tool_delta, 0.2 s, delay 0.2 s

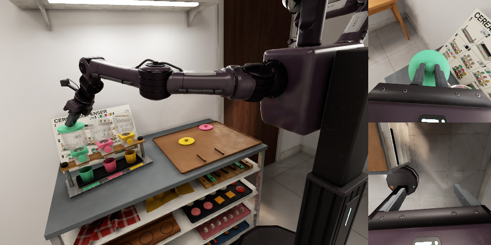R 693 144 1159, 0 100 0, 86 0 52, 110. L -499 244 729, -66 75 7, 14 3 99, 21. Base. Camera 1355, -3 36 93, 100 8 0

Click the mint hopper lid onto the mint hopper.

R500500500500500500500 L499500503498496498479 B500500500
